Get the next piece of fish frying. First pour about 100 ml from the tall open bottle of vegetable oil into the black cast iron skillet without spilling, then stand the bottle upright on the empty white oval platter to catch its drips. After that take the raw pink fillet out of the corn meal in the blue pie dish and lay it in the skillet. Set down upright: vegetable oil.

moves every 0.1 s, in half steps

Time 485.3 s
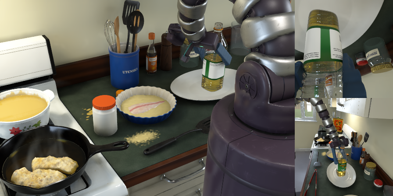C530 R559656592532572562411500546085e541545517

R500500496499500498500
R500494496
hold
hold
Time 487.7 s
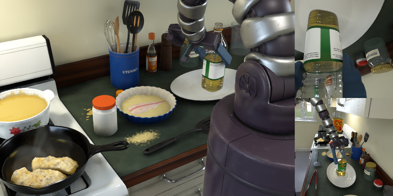C530 R559656592532572562411500546085e541545517

hold
hold
hold
hold
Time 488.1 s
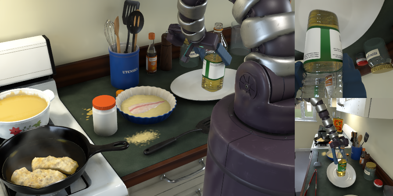C530 R559656592532572562411500546085e541545517

hold
hold
hold
hold
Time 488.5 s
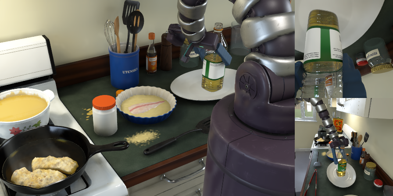C530 R559656592532572562411500546085e541545517

hold
hold
hold
hold
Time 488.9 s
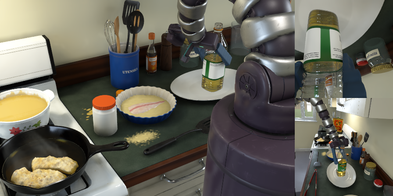C530 R559656592532572562411500546085e541545517

hold
hold
hold
hold
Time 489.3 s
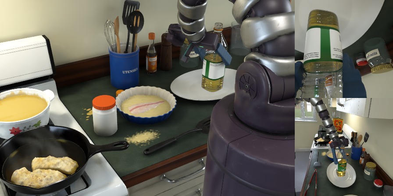C530 R559656592532572562411500546085e541545517

hold
hold
hold
hold
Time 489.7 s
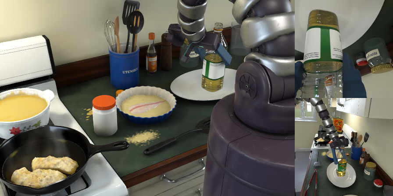C530 R559656592532572562411500546085e541545517

hold
hold
hold
hold
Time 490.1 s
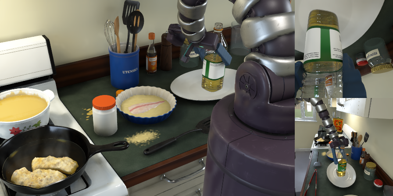C530 R559656592532572562411500546085e541545517

hold
hold
hold
hold
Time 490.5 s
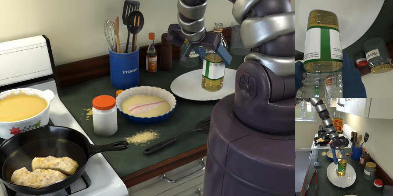C530 R559656592532572562411500546085e541545517

hold
hold
hold
hold
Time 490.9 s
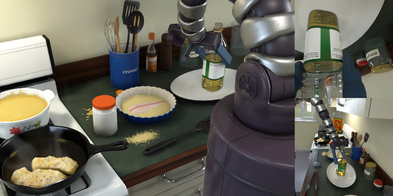C530 R559656592532572562411500546085e541545517

hold
hold
hold
hold
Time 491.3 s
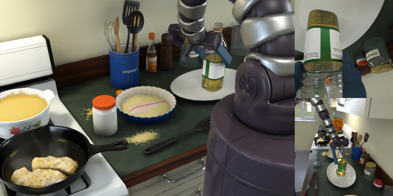C530 R559656592532572562411500546085e541545517

hold
hold
hold
hold
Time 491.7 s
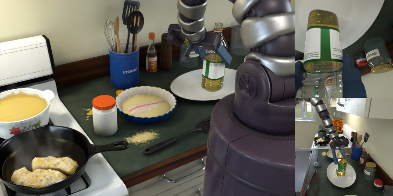C530 R559656592532572562411500546085e541545517

hold
hold
hold
hold
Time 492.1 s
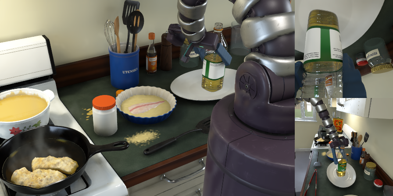C530 R559656592532572562411500546085e541545517

hold
hold
hold
hold
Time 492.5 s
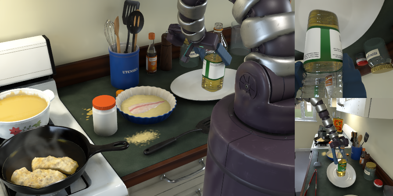C530 R559656592532572562411500546085e541545517

hold
hold
hold
hold
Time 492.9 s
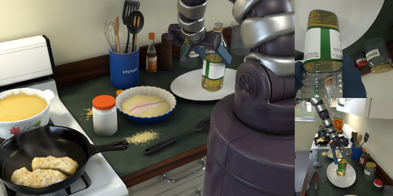C530 R559656592532572562411500546085e541545517

hold
hold
hold
hold
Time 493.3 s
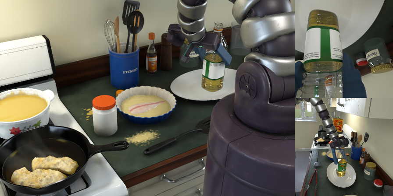C530 R559656592532572562411500546085e541545517

hold
hold
hold
hold
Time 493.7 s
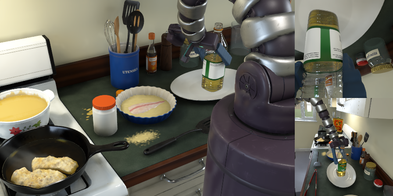C530 R559656592532572562411500546085e541545517

hold
hold
hold
hold
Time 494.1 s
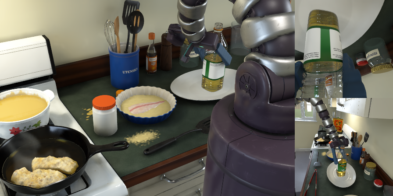C530 R559656592532572562411500546085e541545517

hold
hold
hold
hold
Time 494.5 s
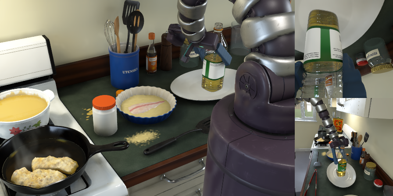C530 R559656592532572562411500546085e541545517

hold
hold
hold
hold
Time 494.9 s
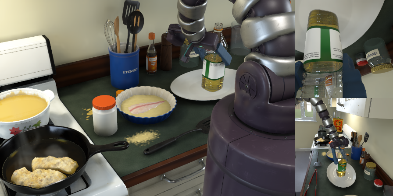C530 R559656592532572562411500546084e541545517

hold
hold
hold
hold
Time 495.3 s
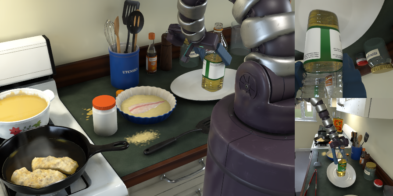C530 R559656592532572562411500546084e541545517

hold
hold
hold
hold
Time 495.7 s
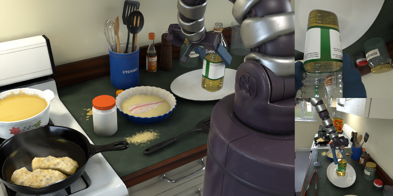C530 R559656592532572562411500546084e541545517

hold
hold
hold
hold
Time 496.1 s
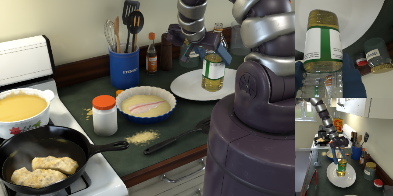C530 R559656592532572562411500546084e541545517

hold
hold
hold
hold
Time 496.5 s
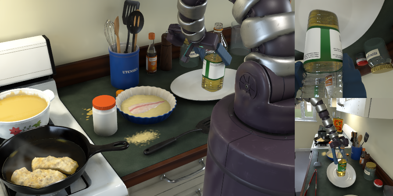C530 R559656592532572562411500546084e541545517

hold
hold
hold
hold
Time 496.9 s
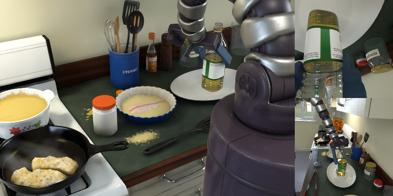C530 R559656592532572562411500546084e541545517

hold
hold
hold
hold
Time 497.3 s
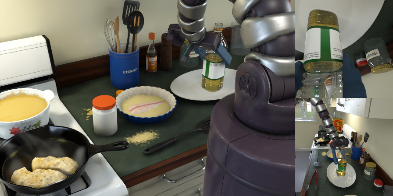C530 R559656592532572562411500546084e541545517

hold
hold
hold
hold
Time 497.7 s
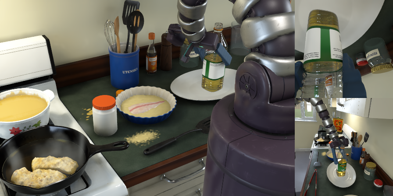C530 R559656592532572562411500546084e541545517

hold
hold
hold
hold
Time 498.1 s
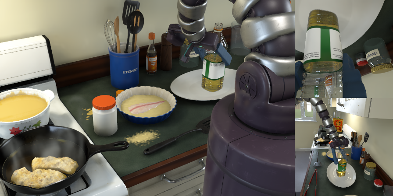C530 R559656592532572562411500546084e541545517

hold
hold
hold
hold
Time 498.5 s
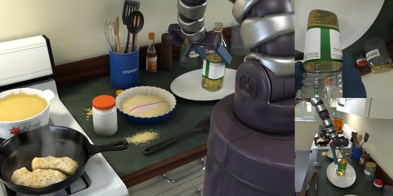C530 R559656592532572562411500546084e541545517

hold
hold
hold
hold
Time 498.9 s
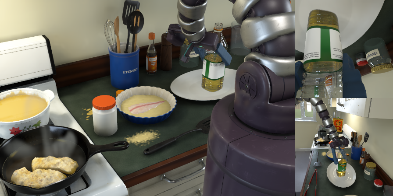C530 R559656592532572562411500546084e541545517

hold
hold
hold
hold
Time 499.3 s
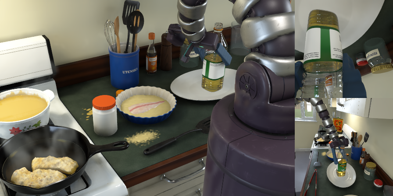C530 R559656592532572562411500546084e541545517

hold
hold
hold
hold
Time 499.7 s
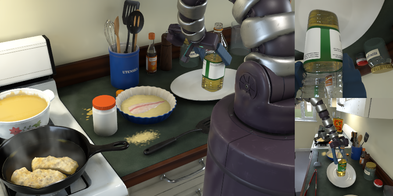C530 R559656592532572562411500546084e541545517

hold
hold
hold
hold
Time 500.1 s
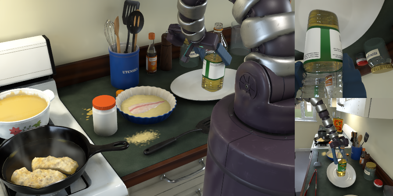C530 R559656592532572562411500546084e541545517

hold
hold
hold
hold
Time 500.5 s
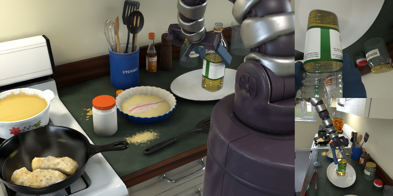C530 R559656592532572562411500546084e541545517

hold
hold
hold
hold
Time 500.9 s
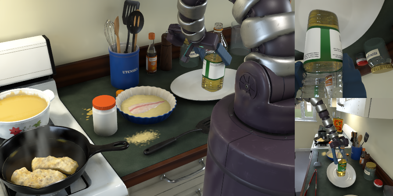C530 R559656592532572562411500546084e541545517

hold
hold
hold
hold
